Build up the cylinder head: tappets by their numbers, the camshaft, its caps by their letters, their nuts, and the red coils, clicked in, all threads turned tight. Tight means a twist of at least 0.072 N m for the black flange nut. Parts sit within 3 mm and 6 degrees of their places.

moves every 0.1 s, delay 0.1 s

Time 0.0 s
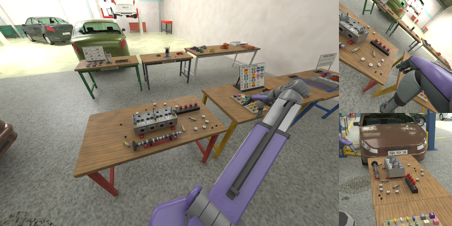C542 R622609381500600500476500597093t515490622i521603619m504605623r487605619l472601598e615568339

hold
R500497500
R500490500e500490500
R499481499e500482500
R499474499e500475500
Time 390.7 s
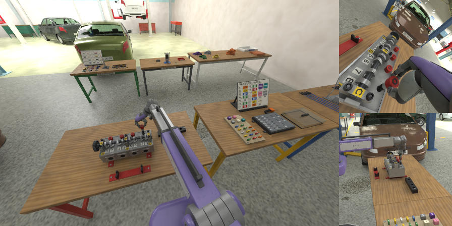C542 R441670403501600500401501488023t516526622i524565623m508564623r492528565l483531557e478619386

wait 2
R501499500
hold
R502499500
hold
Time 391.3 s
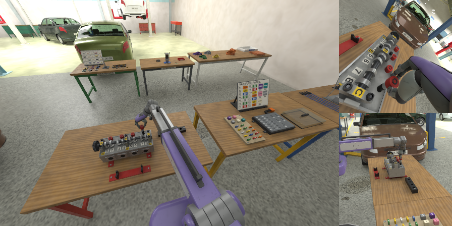C542 R441670403501600500401501488023t516526622i524565623m508564623r492528565l483531557e478619386

hold
hold
R501504500501501500500
R500509500501501499500
R500515499
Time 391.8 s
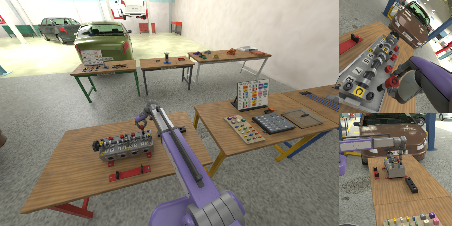C542 R441671403501600501401501488023t516526622i524565623m508564623r492528565l483531557e478620386

R501519499
R501525499
R501527499
R501526499
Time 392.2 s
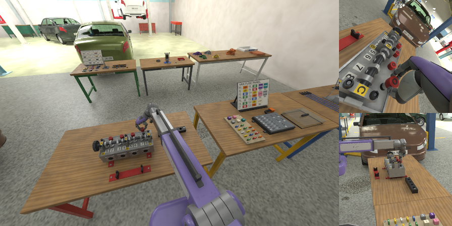C542 R441681403502600501401502489023t516526622i524565623m508564623r492528565l483531557e477629386

R502522500501500500500
R502517499
R501512499
R501510499
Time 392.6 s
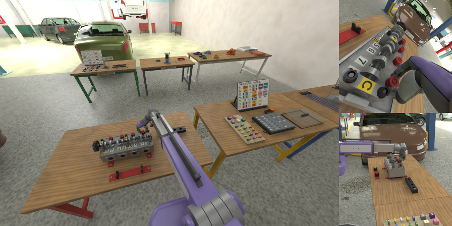C542 R441689403502600502401502489023t515526622i524565623m508564623r492528565l483531557e477635386

R501513500
R502515500
R502516500
hold
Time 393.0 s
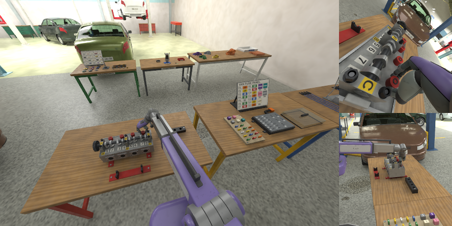C542 R440690404501600502401502489023t515526621i524564623m507564622r492528565l483531557e477636387

hold
R502509500
R502502500
R502499500
R502497499
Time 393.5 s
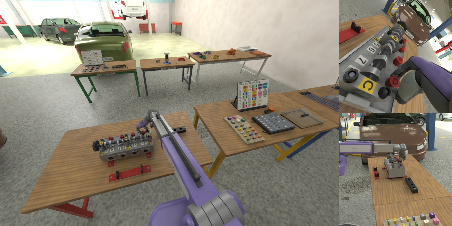C542 R441689403502600502401502489023t515526621i524564623m508564622r492528565l483531557e477635386

R502496499
hold
hold
R502497499500501500500t502519494i498490498m499490496r500500499
R501497499500502500500t500499500i500499500m500499500r500500499l500500499
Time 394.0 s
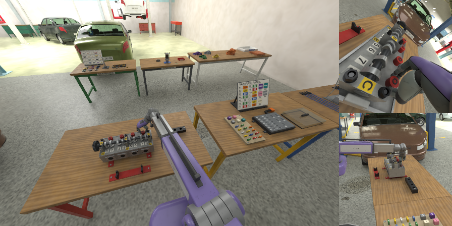C542 R441689403502600502401502489023t515526621i524565623m508565623r492528565l483531557e478634385

R501497499500501500500i500501500m500501500r499500500l500500499
R501495499500499500500r499500500l500500501
R502486499500498500500t500500499m500501499r501500500l500500501
R502474499i500501500r501500500
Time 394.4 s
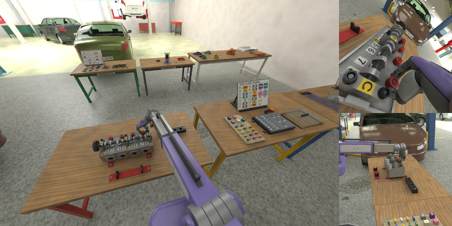C542 R441688403502600502401502490028t515524622i524567623m508567623r491528565l483531556e478634385

R502462498500501501500t500496500i500505500m500504500l500500501
R502455495500503501500t500494500i500509500m500509500r500500503l500499505
R503453490500506500500t500491501i499511500m499511500r499502506l500501509
R504455484499509500500t500491501i499511500m499512500r499502508l500500506
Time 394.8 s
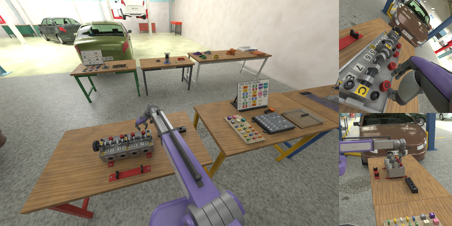C542 R441675402501600502400502491034t515521621i524571623m508571623r492528566l483531558e478623384

R506466479499512501500t500490501i500511500m499511500l500500506
R507478477499513502500t500489500i500511500m500511500r500500505l500500505
R506490479499512501500t500490500i500510499m500510500r500501503
R505498484499510501500r500501503
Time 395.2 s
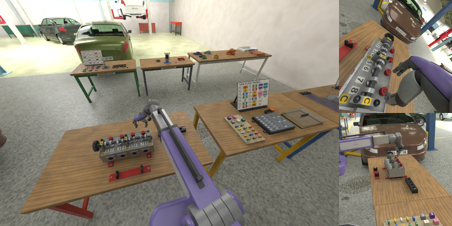C542 R443661395501600501400501505060t515510622i524585623m507585623r491530575l482530566e481612374

R503501491t500497500l500501502
R502501497500502500500l500501502
Rl500501502
Rl500501502
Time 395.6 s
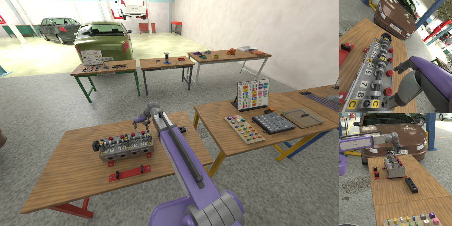C542 R444661391500600500401500515073t515504622i524591622m507591623r491531578l482531569e483612367

hold
hold
hold
hold
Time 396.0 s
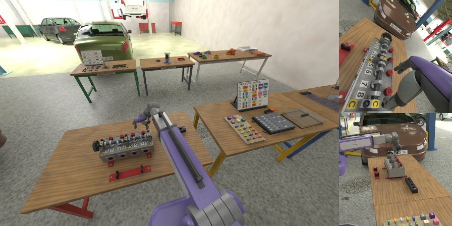C542 R444661391501600500401501515073t515503622i524591622m507591623r491531578l482532570e482612368

hold
hold
hold
hold
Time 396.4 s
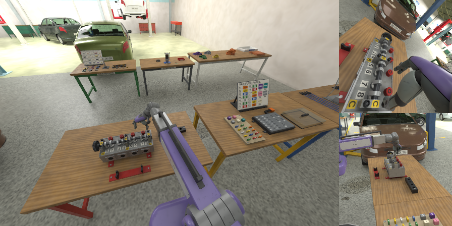C542 R444661391501600500401501515073t515503622i524591622m507591623r491531578l482532570e483612368

done
